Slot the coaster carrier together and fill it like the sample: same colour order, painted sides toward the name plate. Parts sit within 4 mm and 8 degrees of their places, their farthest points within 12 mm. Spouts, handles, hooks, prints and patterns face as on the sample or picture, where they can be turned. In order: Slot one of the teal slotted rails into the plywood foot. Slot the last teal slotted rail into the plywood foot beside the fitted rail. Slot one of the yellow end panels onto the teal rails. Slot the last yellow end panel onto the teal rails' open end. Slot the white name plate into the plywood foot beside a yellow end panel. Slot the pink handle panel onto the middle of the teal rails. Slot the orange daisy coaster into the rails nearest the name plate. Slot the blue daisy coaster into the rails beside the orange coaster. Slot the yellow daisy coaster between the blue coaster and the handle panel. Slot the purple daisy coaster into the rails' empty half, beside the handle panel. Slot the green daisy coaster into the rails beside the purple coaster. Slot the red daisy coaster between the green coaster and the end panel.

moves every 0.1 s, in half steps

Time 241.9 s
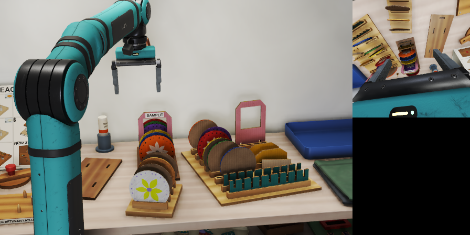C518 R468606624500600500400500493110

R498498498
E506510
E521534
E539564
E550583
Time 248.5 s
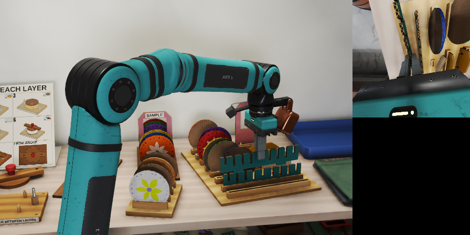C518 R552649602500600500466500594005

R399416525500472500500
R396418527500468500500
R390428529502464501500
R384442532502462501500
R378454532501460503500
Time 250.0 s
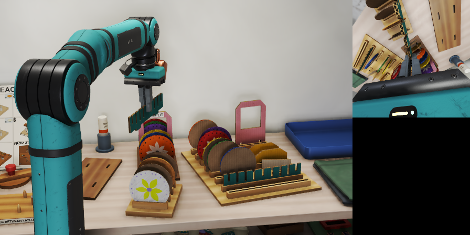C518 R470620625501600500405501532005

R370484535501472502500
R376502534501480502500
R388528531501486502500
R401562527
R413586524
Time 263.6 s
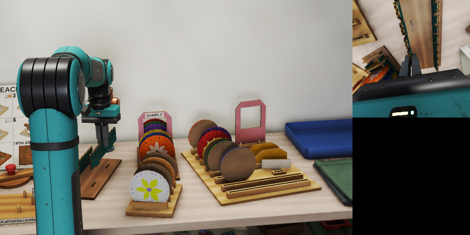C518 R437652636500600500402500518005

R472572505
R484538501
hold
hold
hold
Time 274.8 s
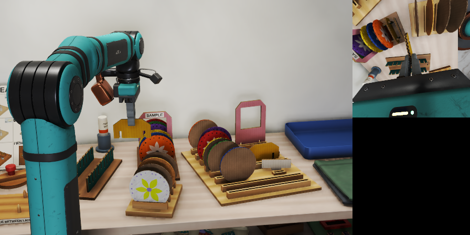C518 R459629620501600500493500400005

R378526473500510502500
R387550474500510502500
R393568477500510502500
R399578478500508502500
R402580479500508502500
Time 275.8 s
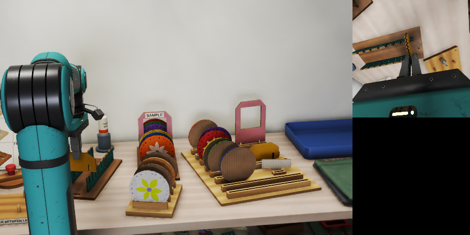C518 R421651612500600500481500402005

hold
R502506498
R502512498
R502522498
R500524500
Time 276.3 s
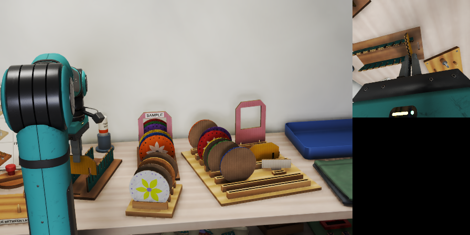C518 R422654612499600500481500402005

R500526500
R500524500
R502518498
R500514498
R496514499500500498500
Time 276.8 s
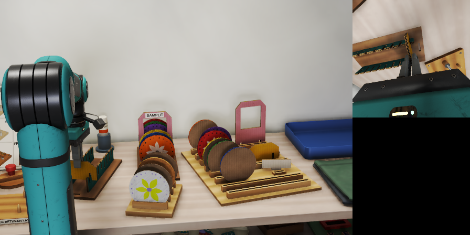C518 R422658612499600500481500402005

R492512500
R488512500
R486510501
R490508500
R494506499
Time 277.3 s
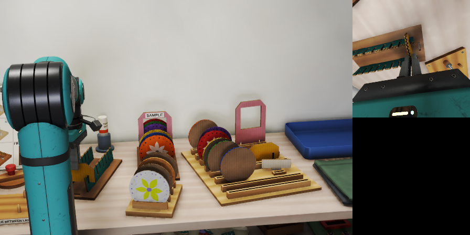C518 R420660613501600500481500402005

hold
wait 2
R494506499
R490510500
R488512500
R490512500
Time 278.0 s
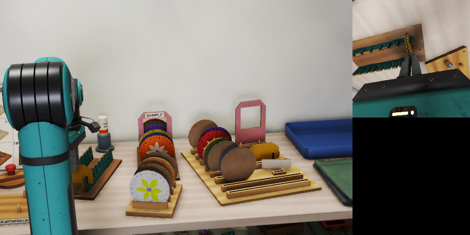C518 R418661613501600500481500402005

R496512499
R502512498
R507510497
R511510496
R513512495500500498500
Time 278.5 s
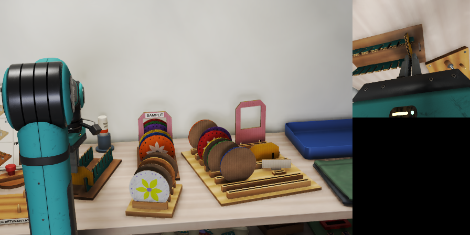C518 R419662613499600500481500402005

R513512493
R507510495
R504512497
R500514498
R498516498
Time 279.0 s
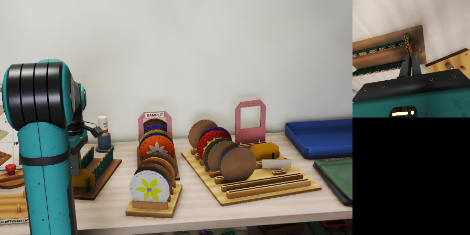C518 R420664612499600501481500402005

R500520498
R500526498
R500530498
R500526498
R502522498
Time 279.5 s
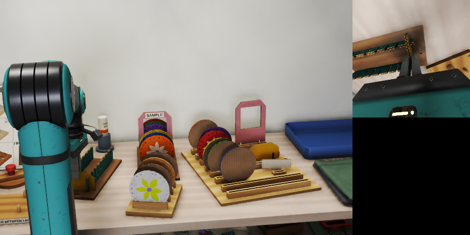C518 R420666612500600500481500402005

R502522498
hold
hold
R502510498
R502500498500500500510
R502498498500500500509
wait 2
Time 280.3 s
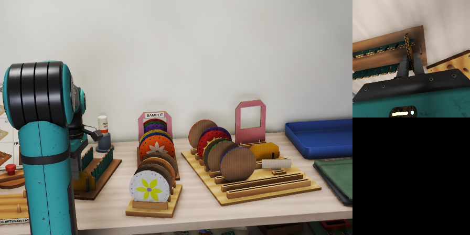C518 R420667612500600500481500402014

R500492498
R500478498
R500458500
R502438500
R506432501
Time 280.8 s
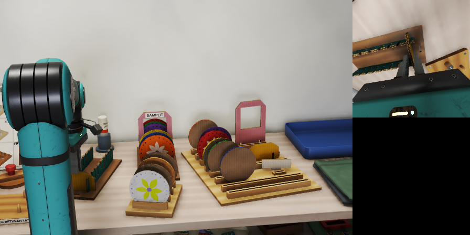C518 R420661612500600500481500402014

R527442505500498500500
R552454515500496500500
R584462525500492500500
R605460532500490500508
R619458535500490500500
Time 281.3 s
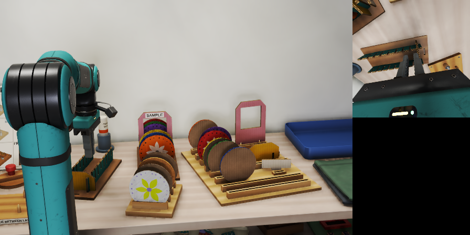C518 R433650617500600500485500401017

R622456534500490500500
R624458536500490498500
R623462536500488498500
R624472538500488498500
R626484538500488498500
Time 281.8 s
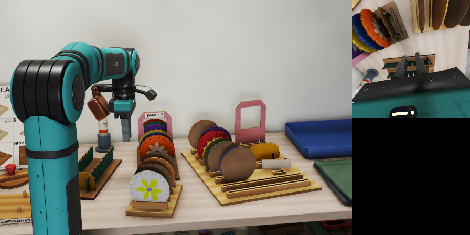C518 R460641625499600500494500400022

R629494538500490498500
R628500538500490498500
R629502536502490498500
R628502536502488498500
R628502536500488498500
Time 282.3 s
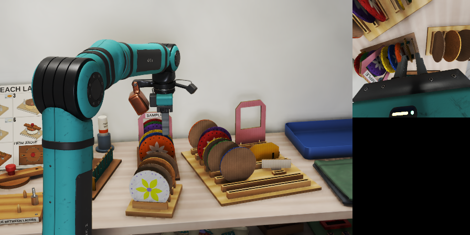C518 R489641634499600501502501400022

R627504539500488498500
R626506539500488498500
R626506538500488498500
R625506538500488498500
R627508539500490498500
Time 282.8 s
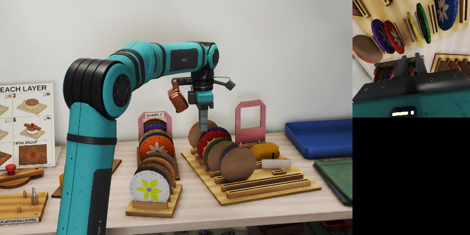C518 R518643643500600500512500401022

R624514537500490498500
R622522535500490498500
R618534534502488498500
R618542534502490500500
R616550534500490500500
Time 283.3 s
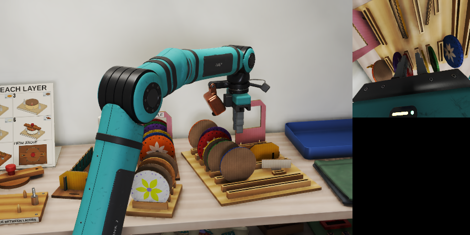C518 R546649652499600501520501402022

R610550533500490498500
R589544526500492498500
R562530517500494498500
R531516508
R512504503
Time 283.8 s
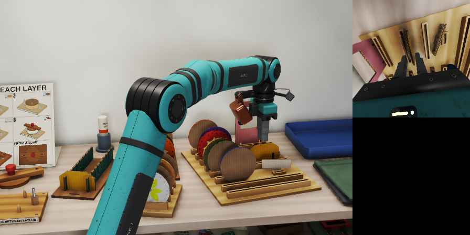C518 R565658657499600500526500403022

hold
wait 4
R497496497
hold
hold
R496496499
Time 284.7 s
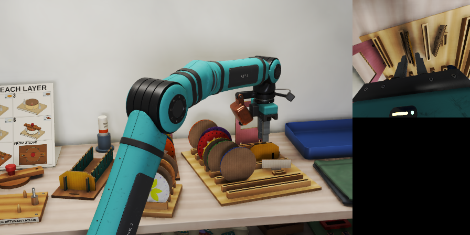C518 R565659657500600500526500403022

hold
hold
R499506498
R499518498
R499532498
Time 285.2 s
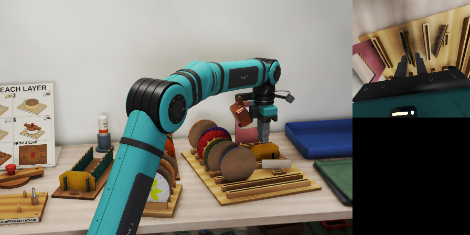C518 R565660657500600500526500403022

R499540498
R499534498
R499522498
R499508498
hold
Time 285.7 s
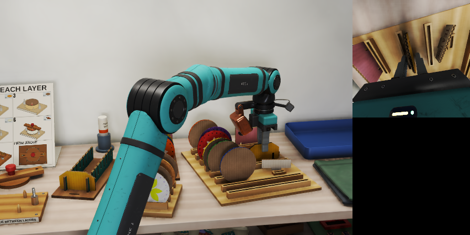C518 R565667657500600500526500403022

hold
R498496499500500500478
hold
hold
hold
R499486498
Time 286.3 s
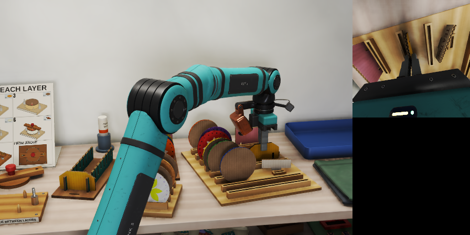C518 R565667657500600500526500403005

R499466498
R499442498
R494426498
R484418500500502500500
R465414501500504500500
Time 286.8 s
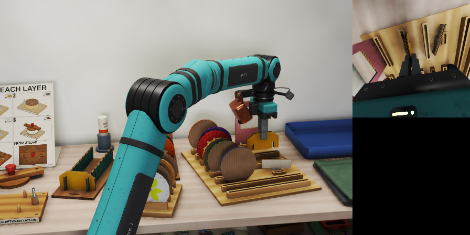C518 R564656658500600500526500403005

R444408502500506500500
R427402502500506500500
R411404503500508500500
R395416502500510500500
R385428503500512500500
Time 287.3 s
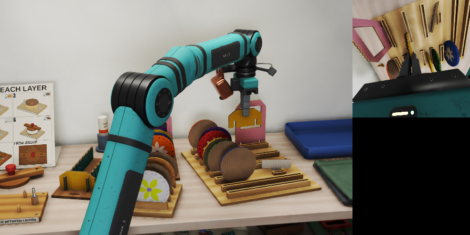C518 R548636659500600500520500402005

R379436504500512500500
R375440506500512500500
R375442506500512500500
R374442506502512500500
R373450504502512502500
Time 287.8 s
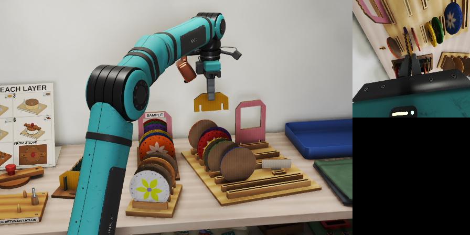C518 R520622660501600500510500401005

R369460505502512502500
R367474505500512502500
R363482505500512500500
R364488506500512500500
R362488506500512500500
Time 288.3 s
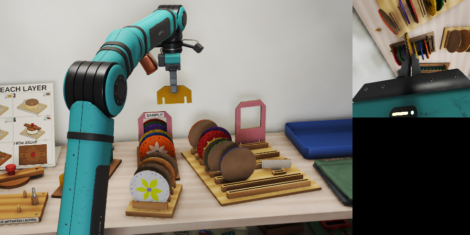C518 R490617662501600500501500400005

R364486505500514502500
R364488506500514502500
R364488505500514502500
R364490506502512500500
R368496505502512500500
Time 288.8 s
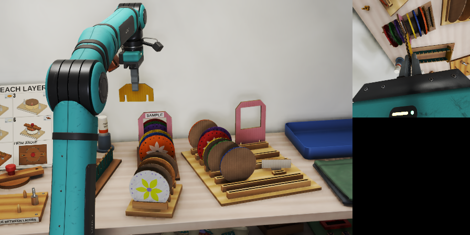C518 R460615664501600500490500400005

R382518504500510502500
R406550503500508502500
R430586504500506502500
R448610502500506502500
R456622501
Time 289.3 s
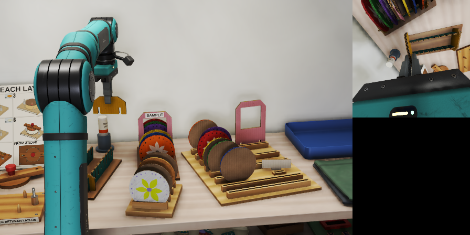C518 R439628665500600500484500401005

R462624500500504500500
R465610500
R471586499500502500500
R481554497
hold
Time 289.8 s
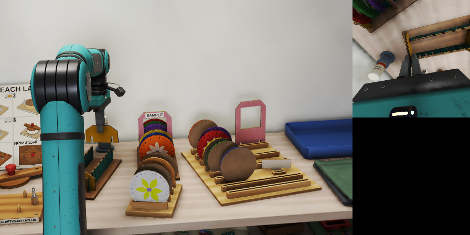C518 R432651665500600500482500402005

hold
hold
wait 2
R502498500
hold
hold
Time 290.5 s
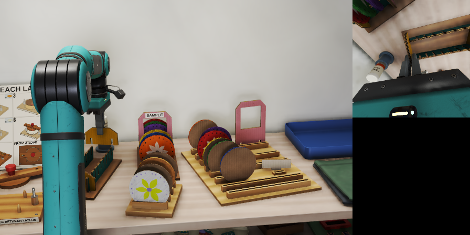C518 R432652665500600500482500402005

hold
R500502498502502500500
R500508498
R498516498500502500500
R498522498
R498526500
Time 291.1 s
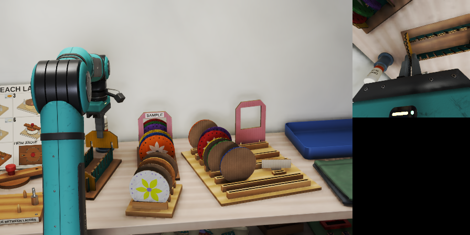C518 R431656665500600500480500402005

R500524500
R500516498
R500512498
R496512499
R492512500
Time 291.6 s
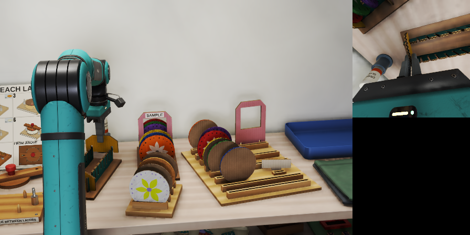C518 R431659665500600500481500402005

R490512500
R488510500
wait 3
R498500498
hold
hold
R494502499
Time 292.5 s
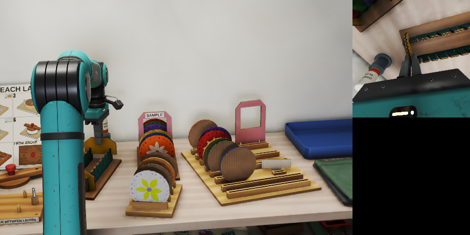C518 R430661666500600500481500402005

R490506500
R490508500
R494510499
R500508498
R505508497
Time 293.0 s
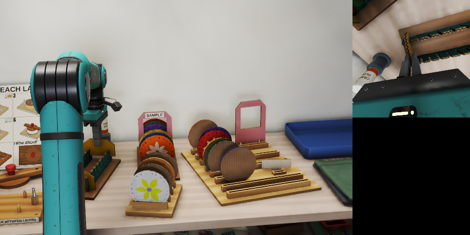C518 R428662666500600500481500402005

R509508494
R513508493
R511510496
R507514496
R500518498
